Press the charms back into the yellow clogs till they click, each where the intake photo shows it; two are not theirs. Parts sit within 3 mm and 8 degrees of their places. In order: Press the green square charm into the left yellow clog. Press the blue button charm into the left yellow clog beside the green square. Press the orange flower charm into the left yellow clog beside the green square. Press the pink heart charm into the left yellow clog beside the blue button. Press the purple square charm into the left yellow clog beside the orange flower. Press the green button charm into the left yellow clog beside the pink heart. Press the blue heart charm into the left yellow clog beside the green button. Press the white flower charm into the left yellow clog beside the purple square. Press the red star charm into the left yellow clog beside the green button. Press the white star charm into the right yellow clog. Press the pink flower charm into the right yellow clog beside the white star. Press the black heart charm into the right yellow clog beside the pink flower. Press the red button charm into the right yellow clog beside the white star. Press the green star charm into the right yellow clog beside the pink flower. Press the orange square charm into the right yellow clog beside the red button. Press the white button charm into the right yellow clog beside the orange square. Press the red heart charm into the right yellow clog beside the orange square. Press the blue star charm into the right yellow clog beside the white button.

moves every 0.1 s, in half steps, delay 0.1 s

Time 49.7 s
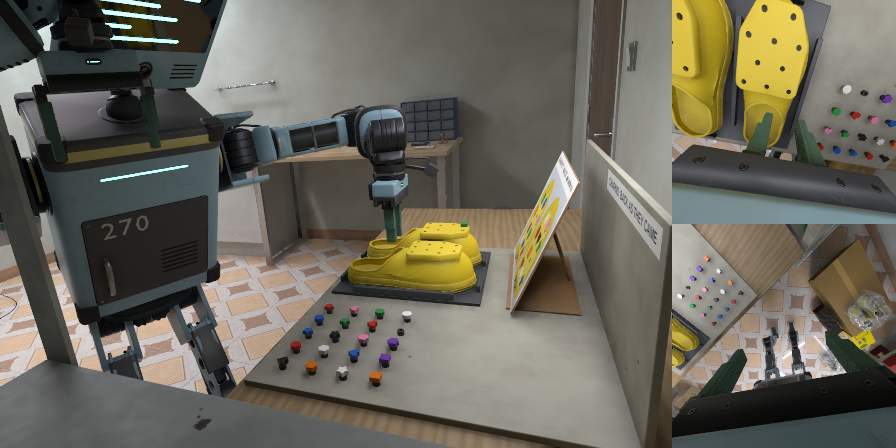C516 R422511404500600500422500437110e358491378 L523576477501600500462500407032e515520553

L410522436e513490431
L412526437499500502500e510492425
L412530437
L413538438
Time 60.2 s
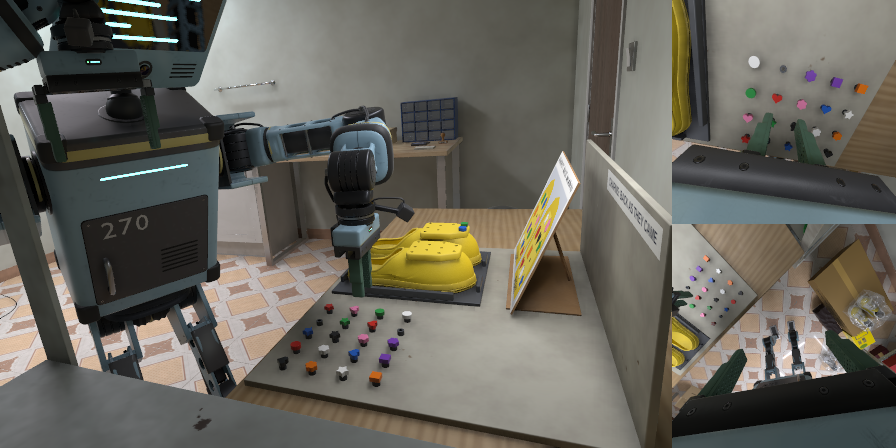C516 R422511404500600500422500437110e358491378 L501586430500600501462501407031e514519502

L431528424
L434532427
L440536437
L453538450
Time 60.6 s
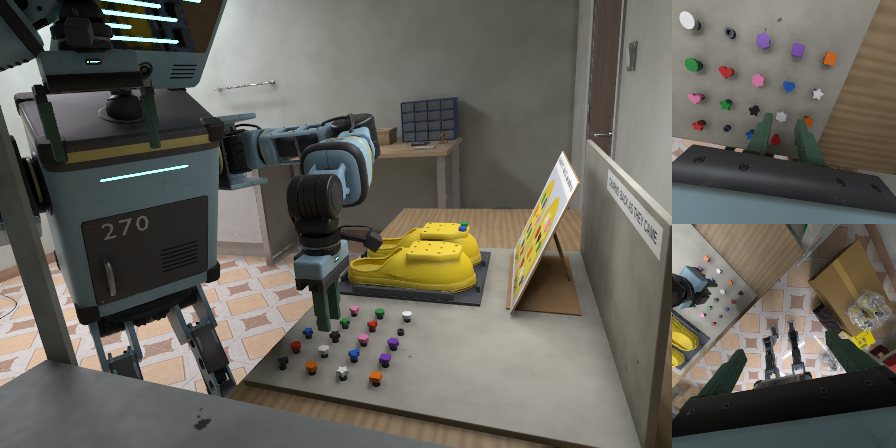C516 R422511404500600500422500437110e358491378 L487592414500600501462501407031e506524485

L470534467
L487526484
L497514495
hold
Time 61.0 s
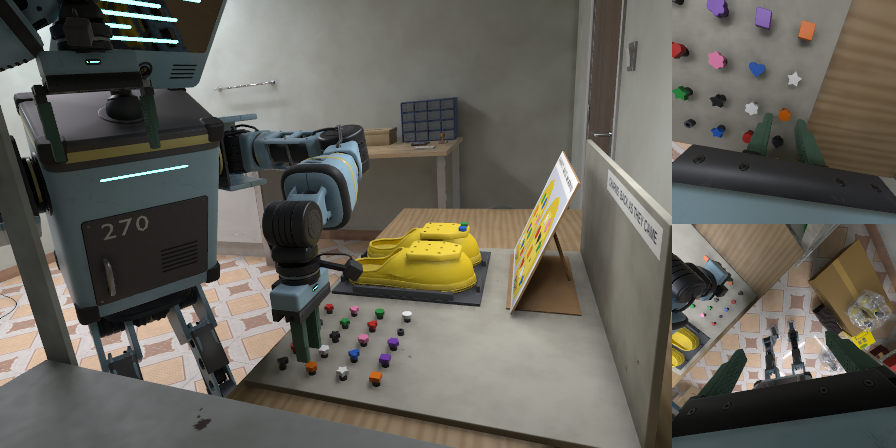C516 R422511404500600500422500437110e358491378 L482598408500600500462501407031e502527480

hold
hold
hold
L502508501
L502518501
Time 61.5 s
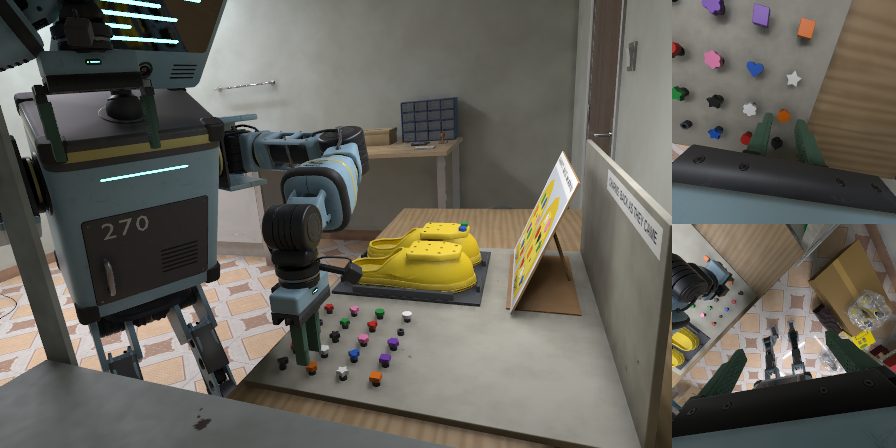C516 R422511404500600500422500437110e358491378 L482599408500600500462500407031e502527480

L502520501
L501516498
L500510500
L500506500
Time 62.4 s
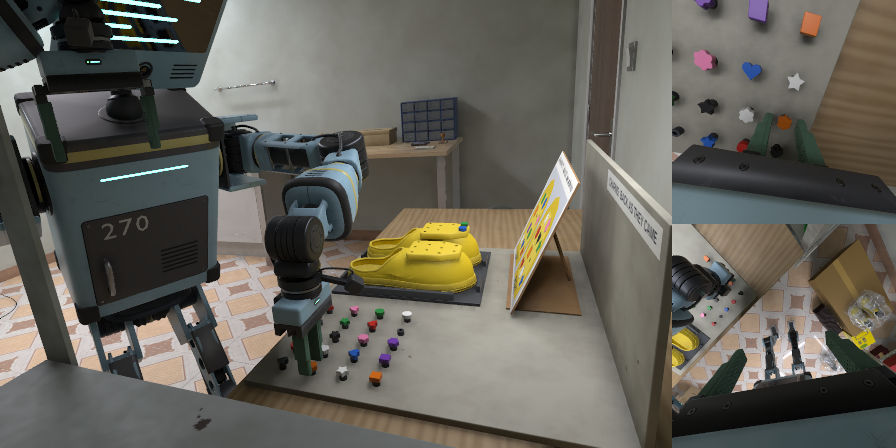C516 R422511404500600500422500437110e358491378 L482603408500600500462500407031e502530479

L500500500
hold
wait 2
L500490500
L503476503
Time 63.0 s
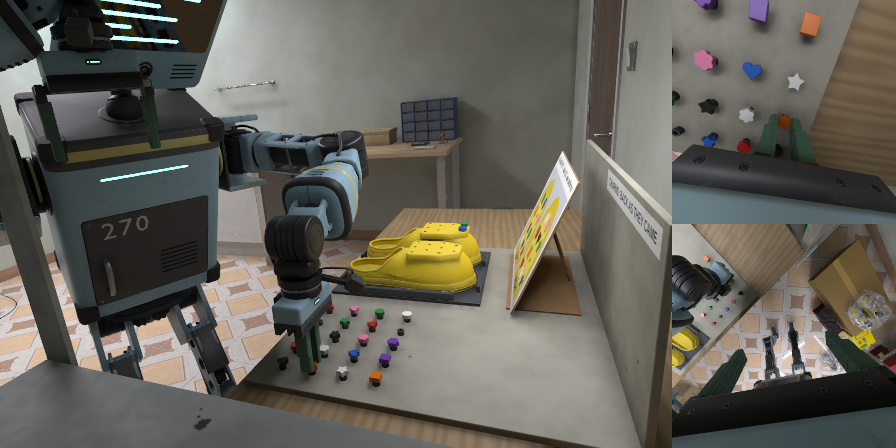C516 R422511404500600500422500437110e358491378 L482603408500600500462500407017e502529479

L513458516
L524446530e525462536
L540444552
L553450568
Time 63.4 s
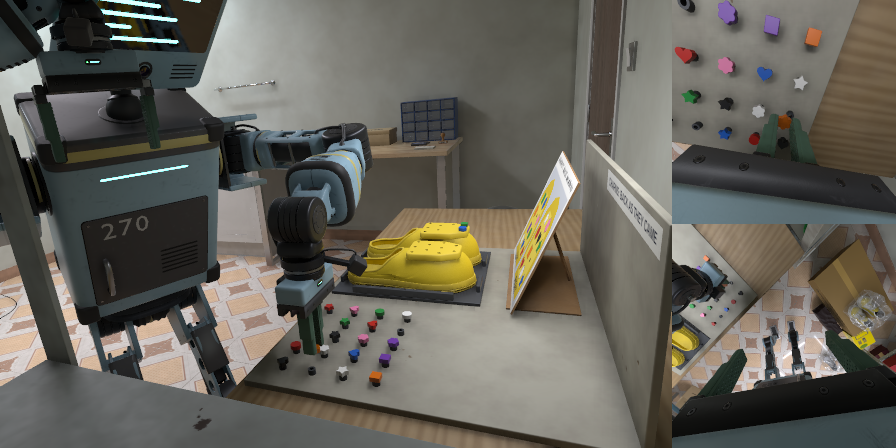C516 R422511404500600500422500437110e358491378 L484595411500600500462500407017e505525483

L560460575
L561466580
L563470581
L563474581e525486591
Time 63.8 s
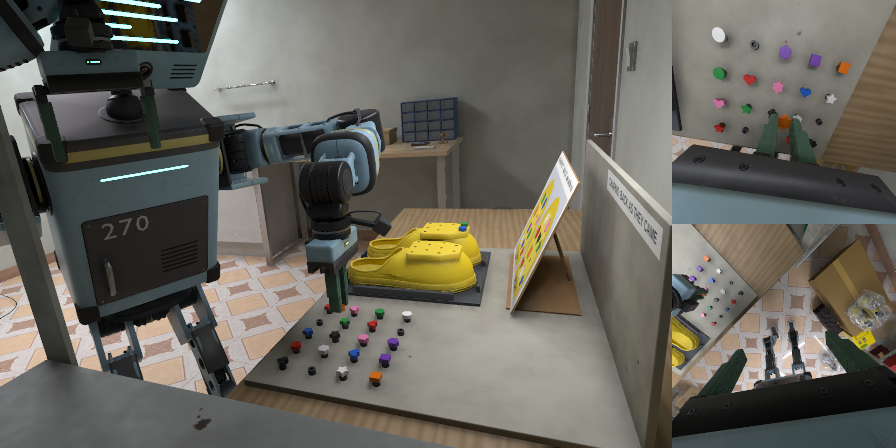C516 R422511404500600500422500437110e358491378 L496586427500600500462500407017e514519501

L564478582e520488589
L564480582e514492590
L564480582e508496587
L566480581
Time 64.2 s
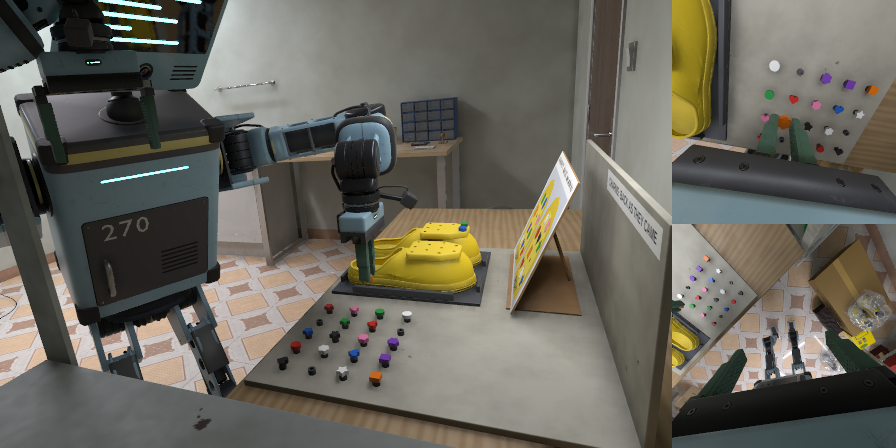C516 R422511404500600500422500437110e358491378 L510581445500600500462500407017e518517521

L564488582
L566488583
L566486583
L566488583
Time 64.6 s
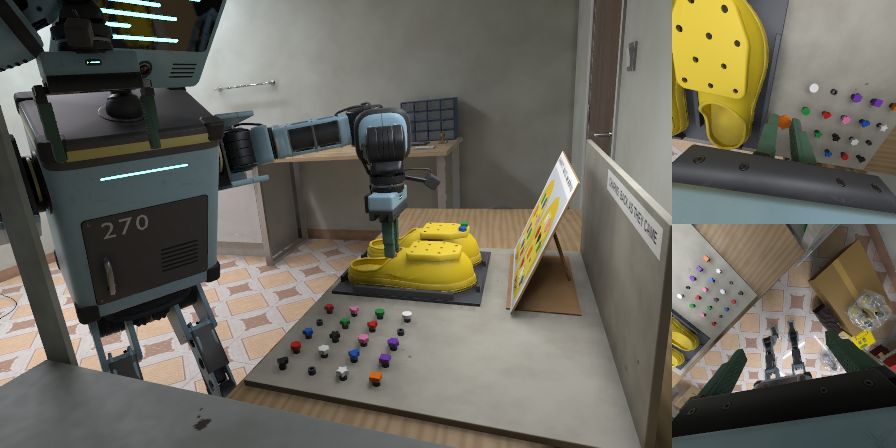C516 R422511404500600500422500437110e358491378 L524577462499600500462500407017e518518539

L566490583501500498500
L566490583
L566490583
L566492583
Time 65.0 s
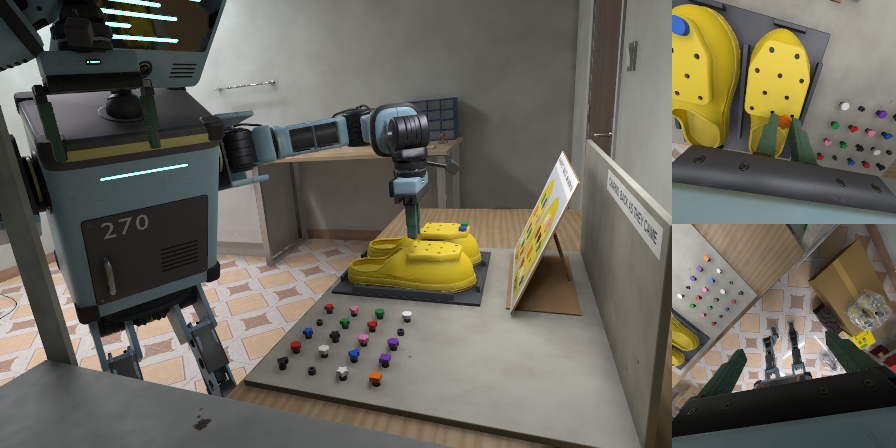C516 R422511404500600500422500437110e358491378 L539575483499600500462500408017e514521557

L565494585
L565496585
L564496582
L563498581
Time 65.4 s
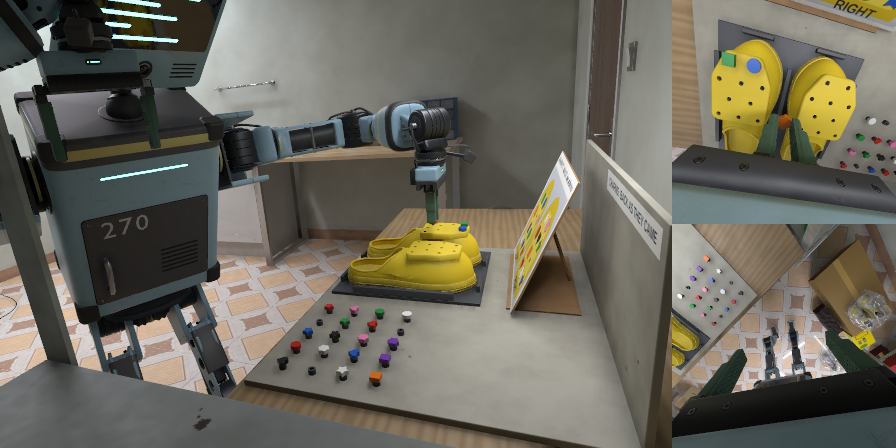C516 R422511404500600500422500437110e358491378 L552573499499600500462500408017e511522564

L558502574
L550504562
L534506544
L519508527
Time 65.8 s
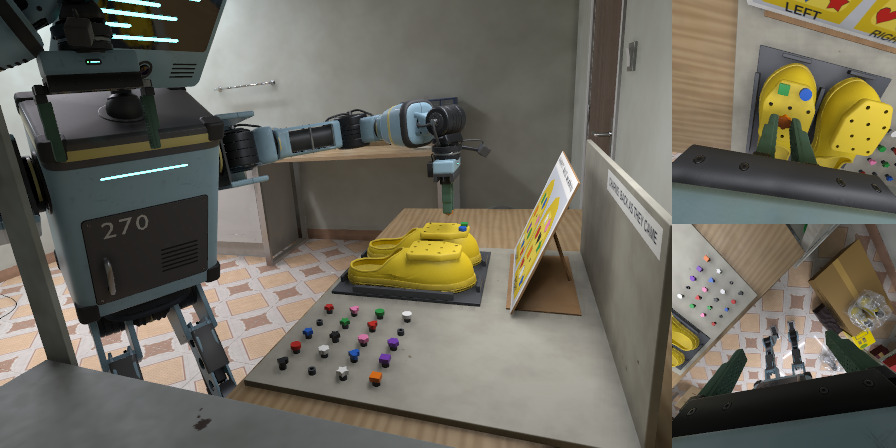C516 R422511404500600500422500437110e358491378 L564574515499600500462499408017e509523568

L508504512
L503502503
hold
hold
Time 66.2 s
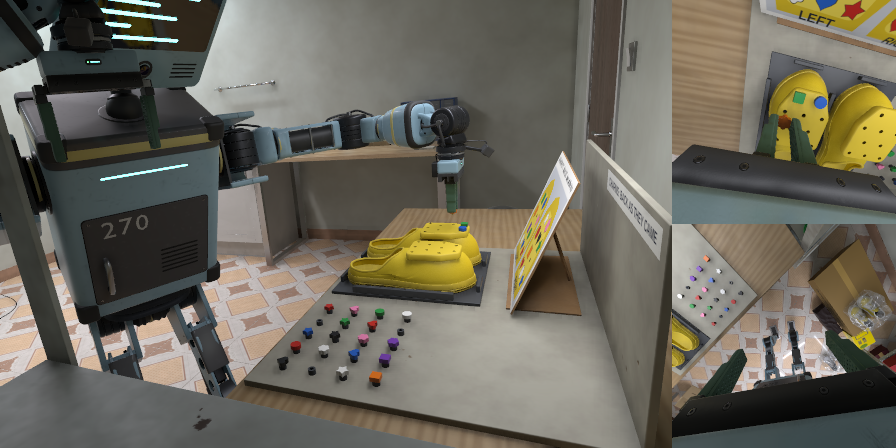C516 R422511404500600500422500437110e358491378 L567575518499600500462500408017e509523569

hold
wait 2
L501512498
L501524498
L501526498
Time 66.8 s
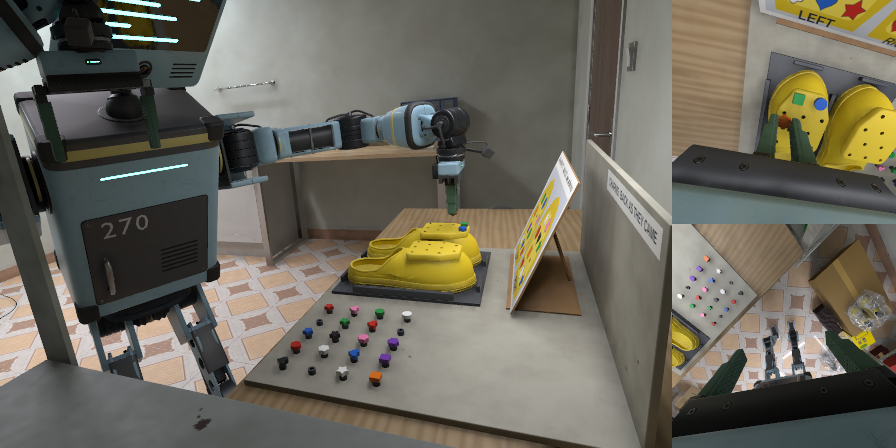C516 R422511404500600500422500437110e358491378 L567577518499600500462500408017e509524569

L498522499
L498518499
L500514500
L502510501
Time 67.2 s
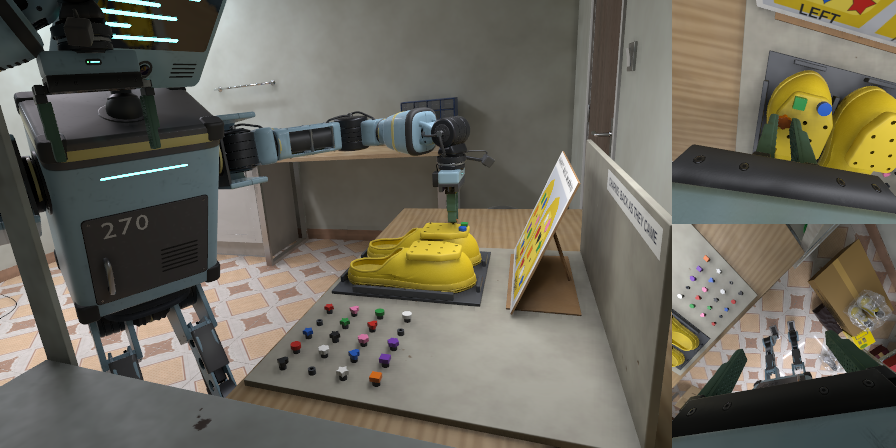C516 R422511404500600500422500437110e358491378 L567581518499600500462500407017e509524569

L500506500
L500504500
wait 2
L500514500
L500522500
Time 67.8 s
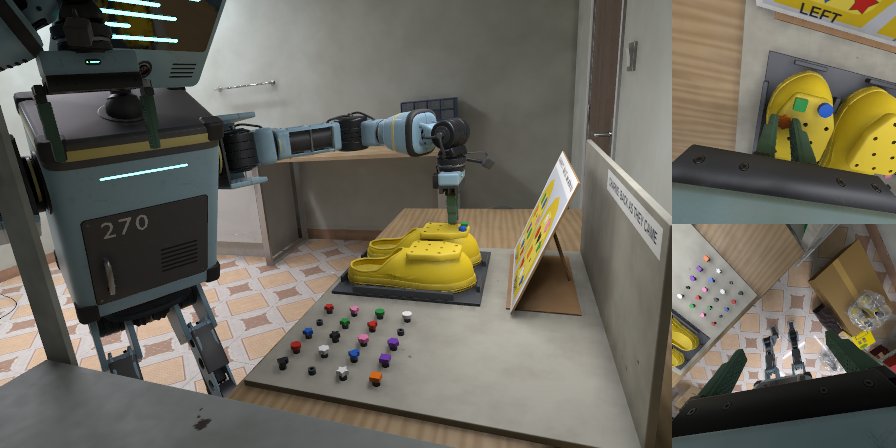C516 R422511404500600500422500437110e358491378 L567582518500600500462500407017e509525569

L499530502
L499536502
L499536502
hold
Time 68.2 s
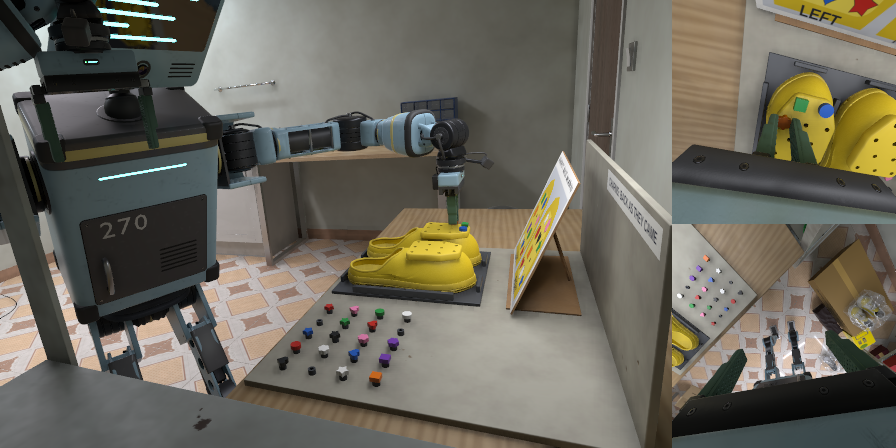C516 R422511404500600500422500437110e358491378 L567583518501600499462500407018e509525569

hold
hold
L496514502
L496500502
L500496500
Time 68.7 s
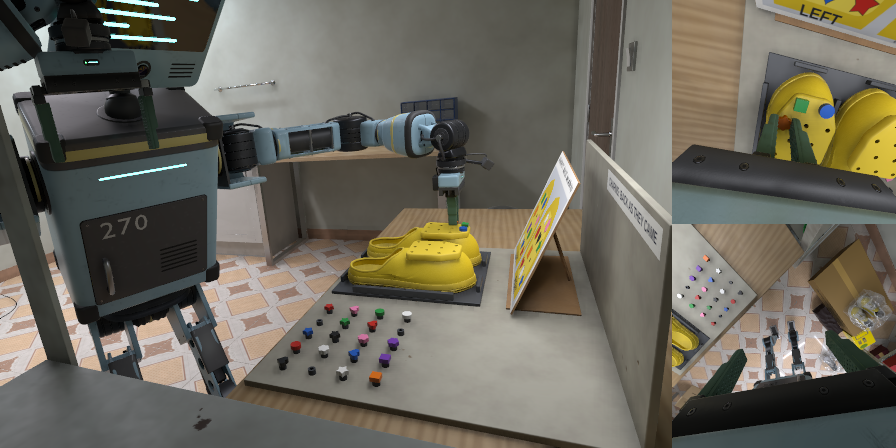C516 R422512404500600500422500437110e358491378 L567583518501600500462500407017e509525569

L500496500500500500510
L497496500500500500504
L497494500
L500488500
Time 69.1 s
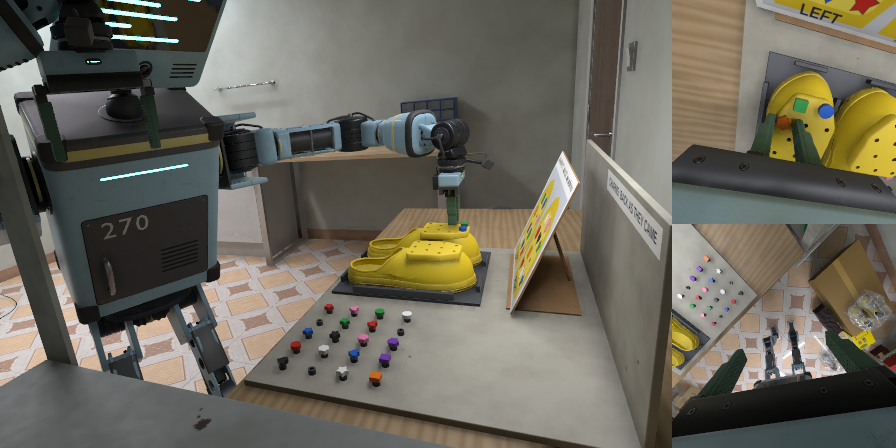C516 R422511404500600500422500437110e358491378 L567582518500600500462500407021e509525569

L498478496
L477472478
L453472456500500500511
L435478438
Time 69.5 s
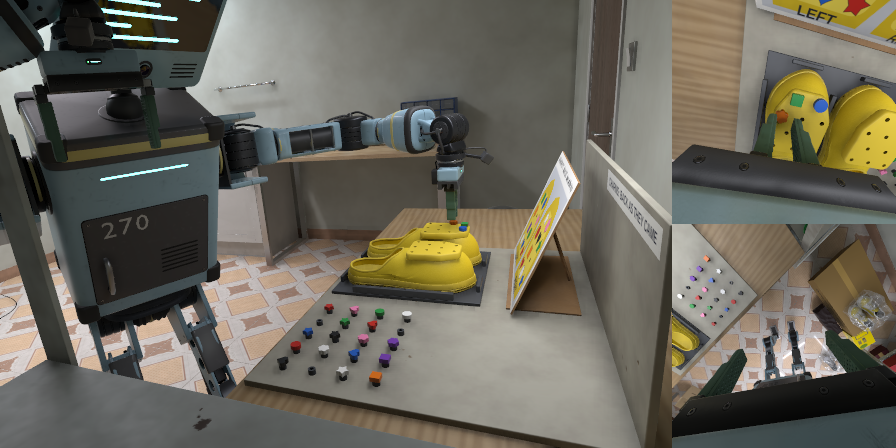C516 R422511404500600500422500437110e358491378 L565578516500600500462500407021e509524569

L425484427
L422488425
L421492424
L421496424e515490473
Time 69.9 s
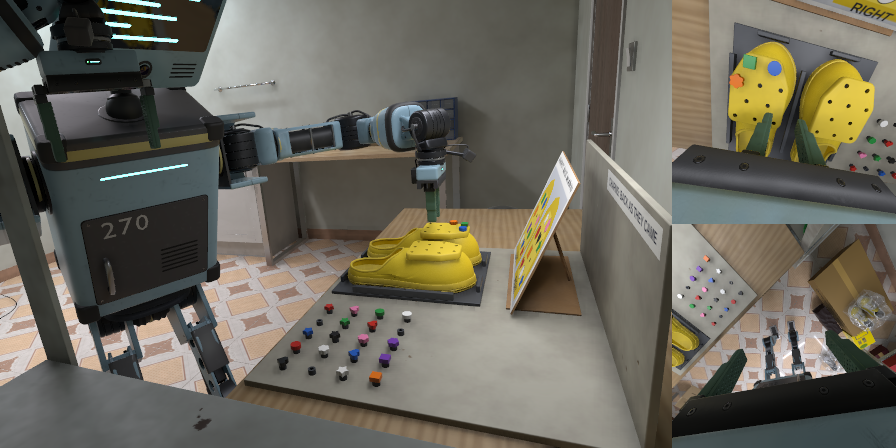C516 R422511404500600500422500437110e358491378 L548574500500600500462500407032e511524566

L419500425
L421504424
L419510422
L421514424499500502500
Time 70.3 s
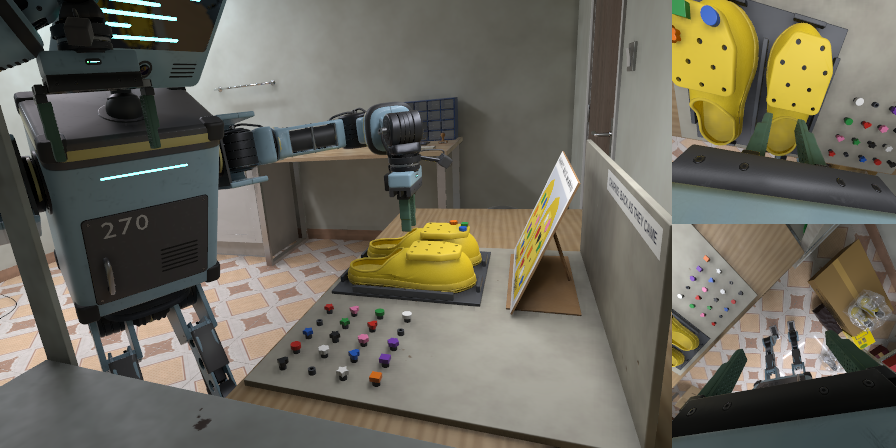C516 R422511404500600500422500437110e358491378 L533574485500600500462501407032e513522559

L422518425e517492439
L422524428
L424532429
L428550433
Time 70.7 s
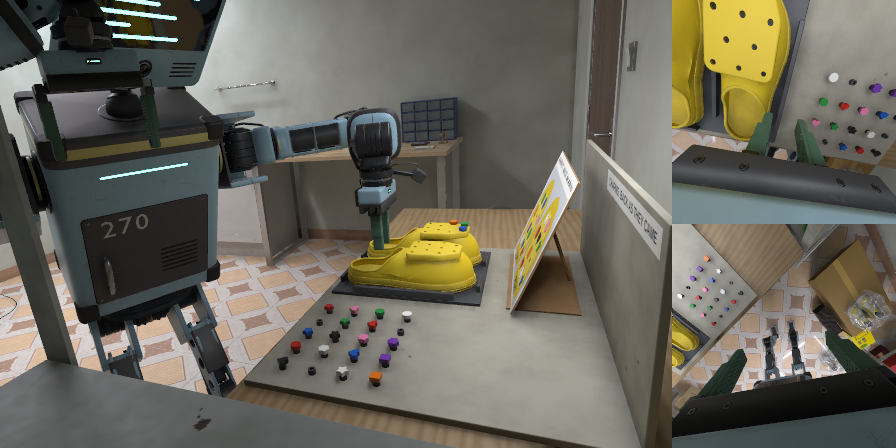C516 R422511404500600500422500437110e358490378 L516577469500600500462500407032e517521545

L437560438499500502500
L452568455
L469568472e500520459
L486554486
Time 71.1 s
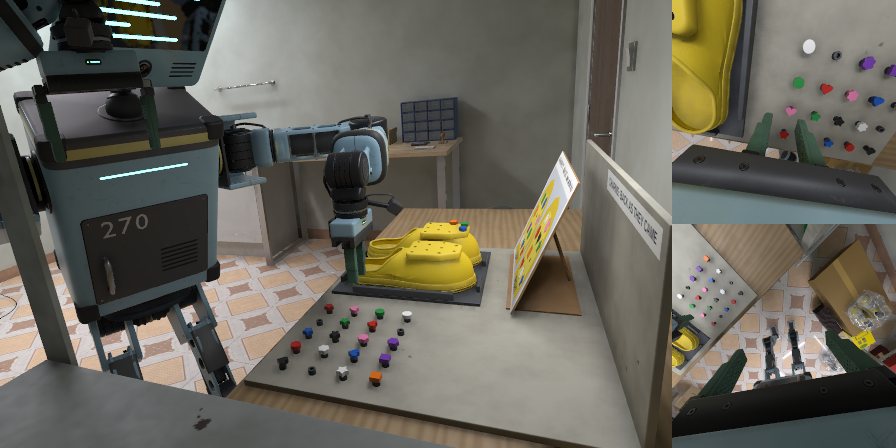C516 R422511403500600500422500437110e358491378 L502592455500600500462500407032e519527529

L495534493
L500516497
L500506500
hold
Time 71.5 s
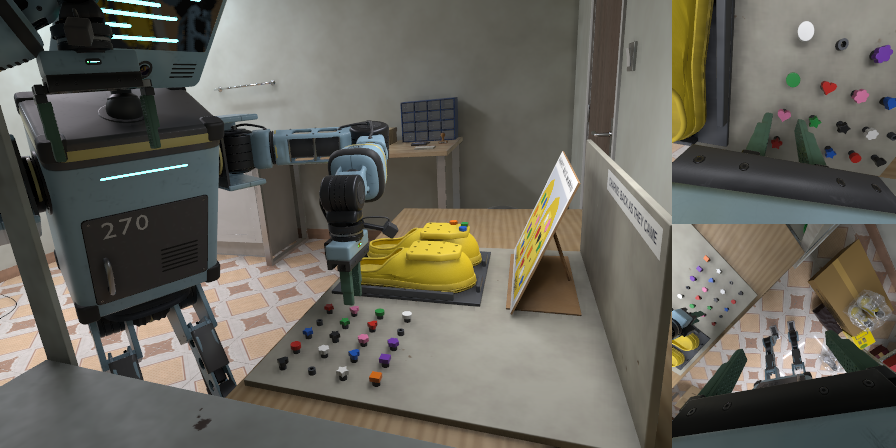C516 R422511404500600500422500437110e358491378 L500598454500600500462500407032e519528527

hold
hold
L499512502
L499522502
L499524502
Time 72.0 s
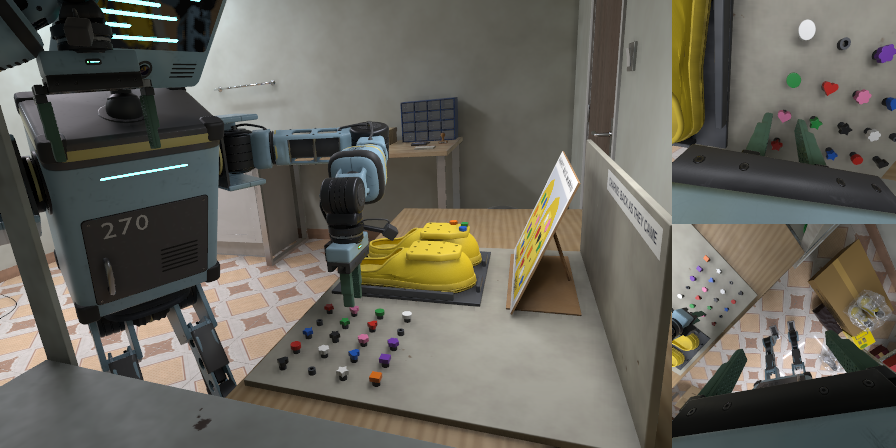C516 R422511404500600500422500437110e358491378 L500600454500600500462500407032e519529527

L500520500
L500514500
L500508500
hold
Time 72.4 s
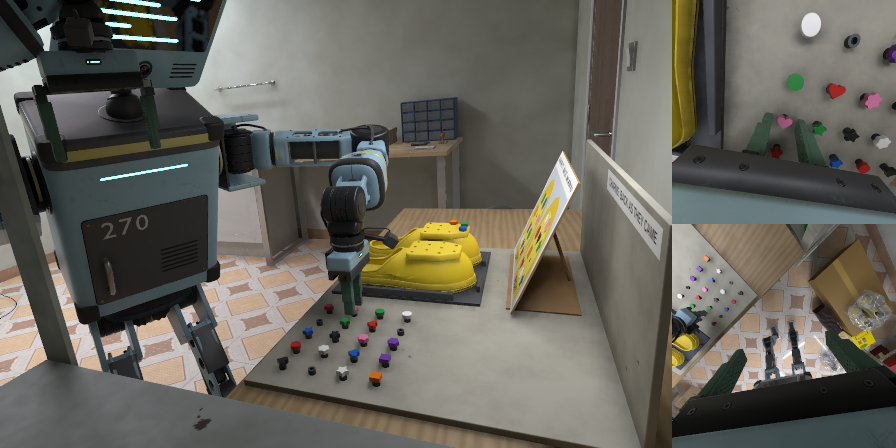C516 R422511404500600500422500437110e358491378 L500604454500600500462500407032e519531527

hold
L500500500500500500468
hold
hold
hold
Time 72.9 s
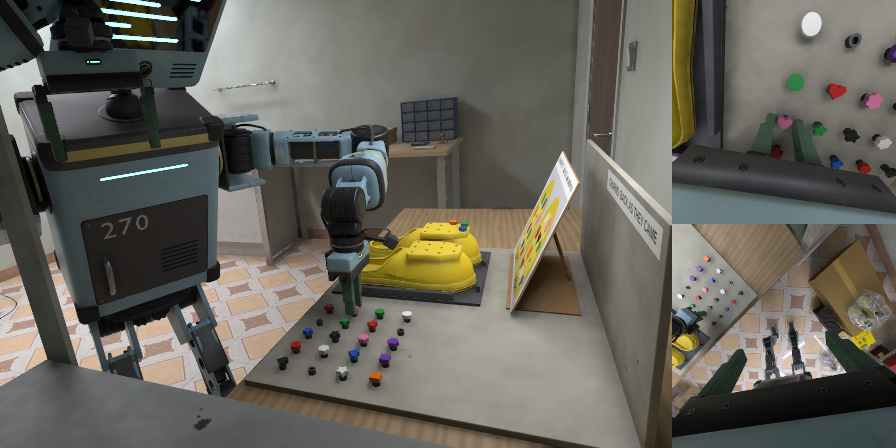C516 R422511404500600500422500437110e358491378 L500604454500600500462500407019e519531527

hold
hold
L500488500
L502472501
L506448505
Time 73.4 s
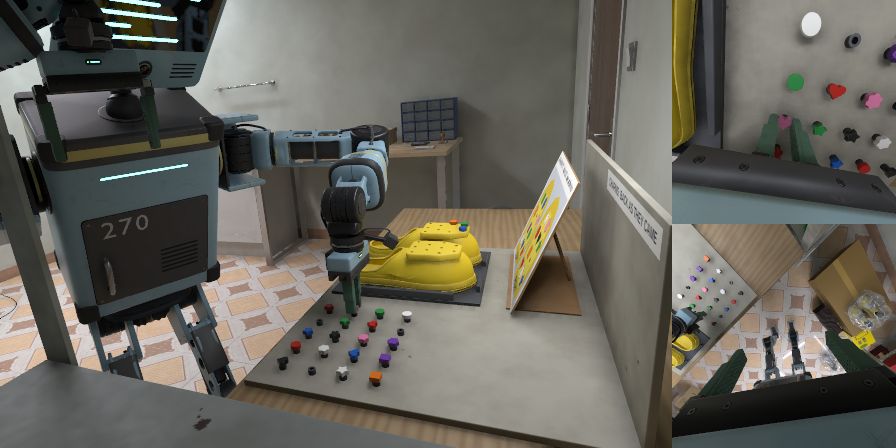C516 R422511404500600500422500437110e358491378 L500602454500600500462500407018e519530527

L514430512
L529418524
L546416538
L562428551e494468563
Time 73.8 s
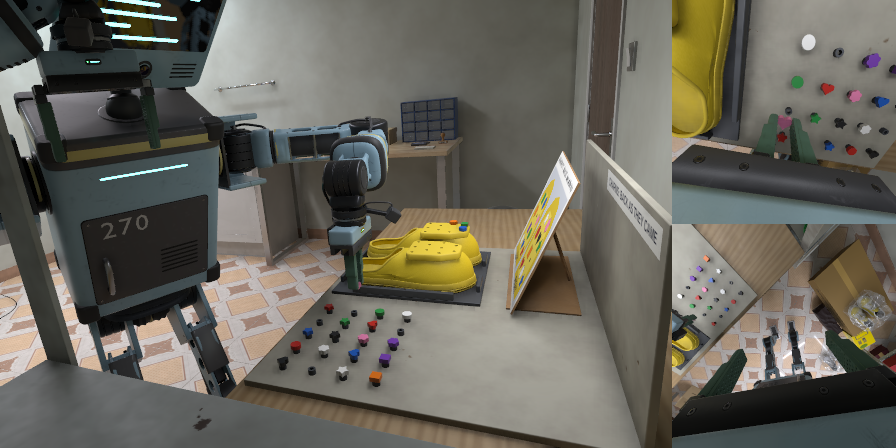C516 R422511404500600500422500437110e358491378 L504589457500600500462500407018e519525532

L572442557
L578454562501500498500
L581466565
L583474566
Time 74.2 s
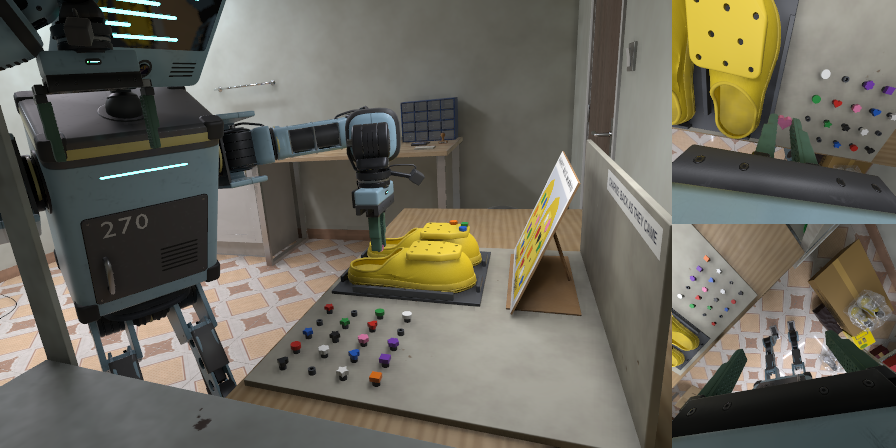C516 R422511404500600500422500437110e358490378 L520575471500600500462500407018e516521549

L584480567
L586488569
L589494569
L587500570
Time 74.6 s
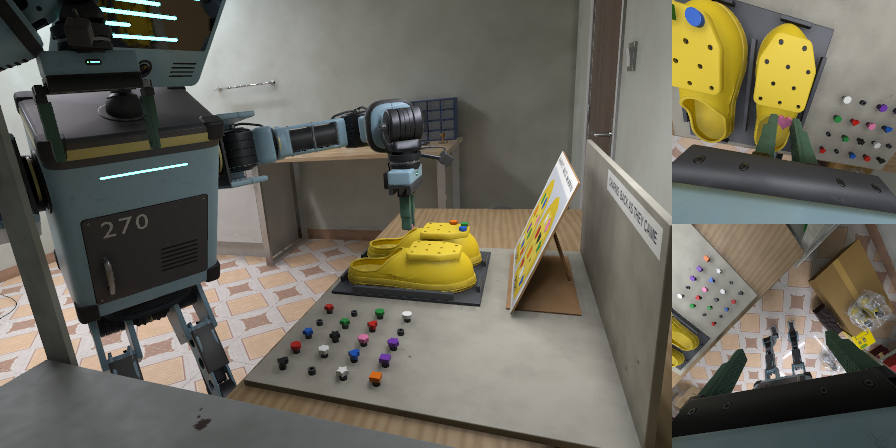C516 R422511404500600500422500437110e358490378 L536571483500600500462499407018e514521557

L584506567
L577510561
L564514551501500498500
L544514534
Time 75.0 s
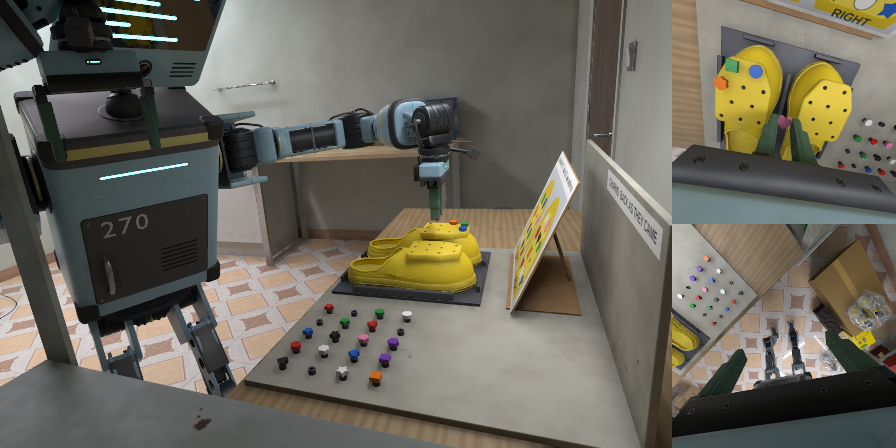C516 R422511404500600500422500437110e358490378 L556572499499600500462499407018e512523563

L525514520
L511508509
L503504503
hold
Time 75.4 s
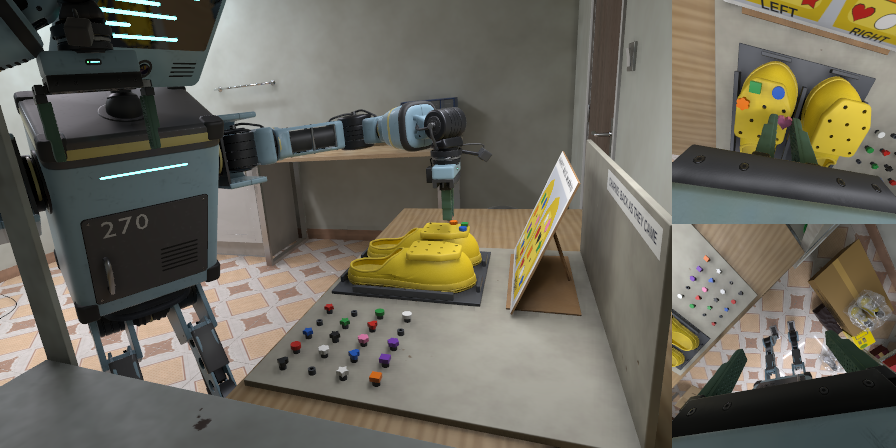C516 R422511404500600500422500437110e358490378 L561575503500600500462500407018e512523563

hold
hold
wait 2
L501512498
L503524500
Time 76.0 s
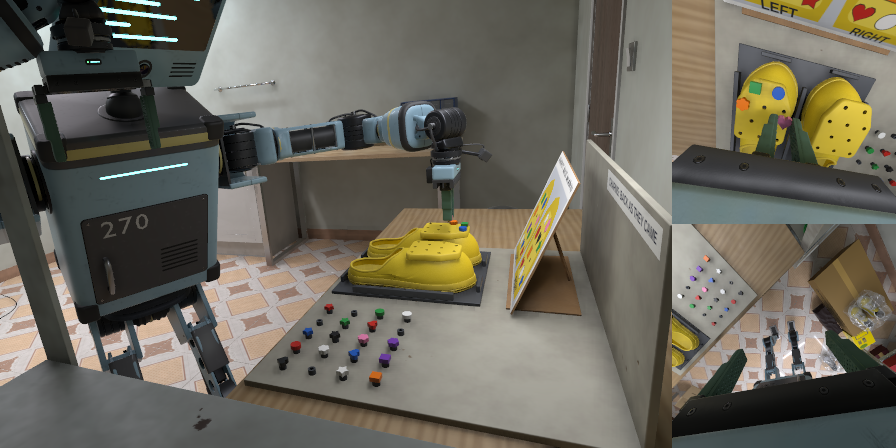C516 R422511404500600500422500437110e358490378 L560575503500600500462500407018e512523563

L502528501
L500524500
L500516500
L500512500
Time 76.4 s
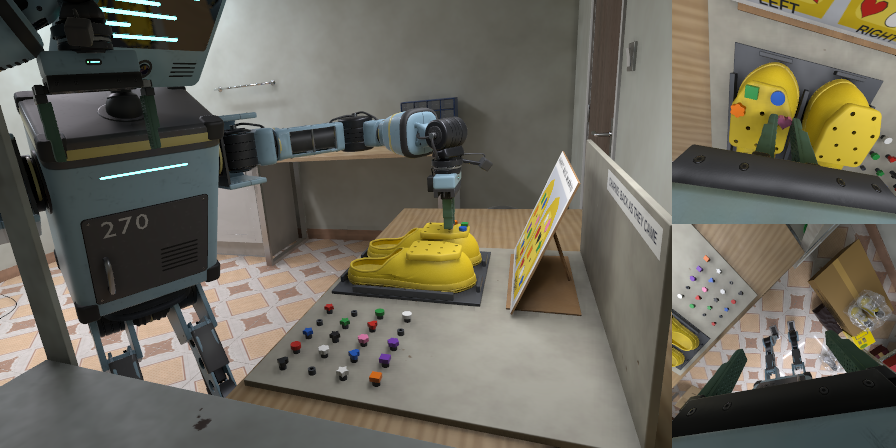C516 R422511404500600500422500437110e358490378 L561580503500600500462500407018e512524563

L500510500
L500508500
hold
hold
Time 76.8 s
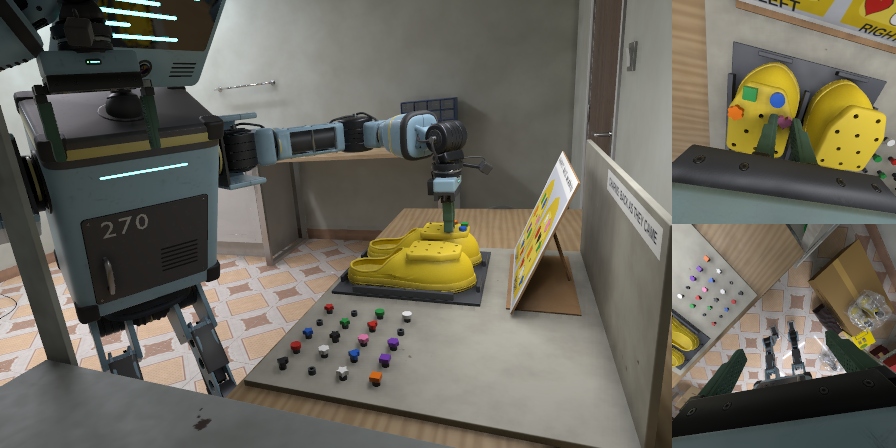C516 R422511404500600500422500437110e358490378 L561582503500600500462500407018e512525563

L500510500
L500520500
L500528500
L500534500
hold
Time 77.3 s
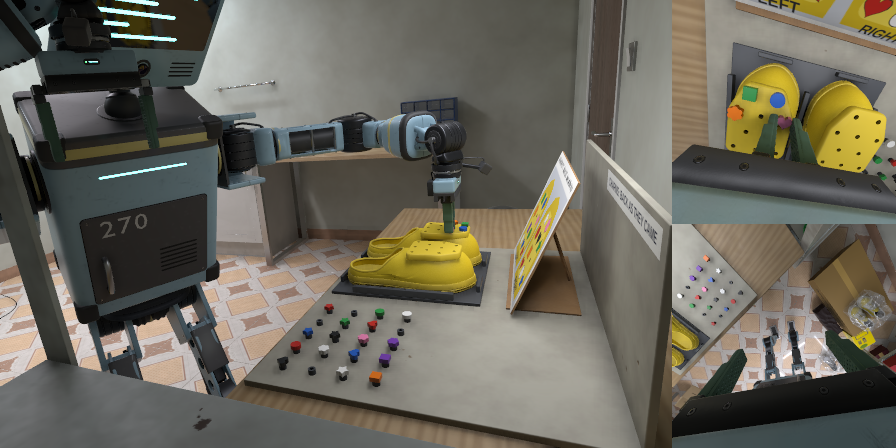C516 R422511404500600500422500437110e358490378 L561582503501600499462500407018e512525563

L496532502
Le503500497
hold
hold
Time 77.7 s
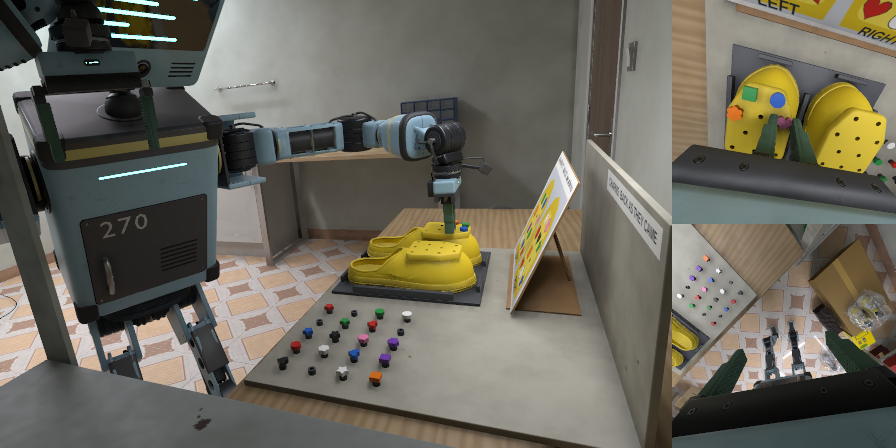C516 R422511404500600500422500437110e358491378 L561583503502600499463500407018e512525563

hold
L496514502
L496500502
L497496500
L497496500500500503510
